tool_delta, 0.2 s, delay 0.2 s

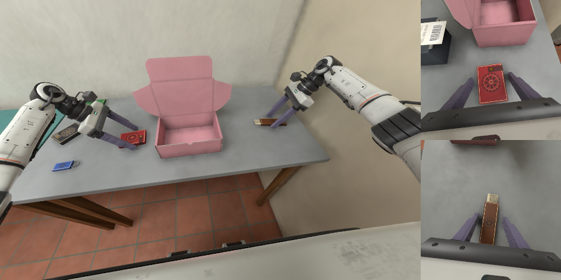R 289 446 492, -42 91 0, 0 0 100, 68. L -325 445 386, 53 84 13, 24 0 -97, 99. Base. Camera 465, 0 77 64, 100 0 0

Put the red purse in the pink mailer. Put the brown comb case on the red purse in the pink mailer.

R500500500500500500437 L500500500500500500462
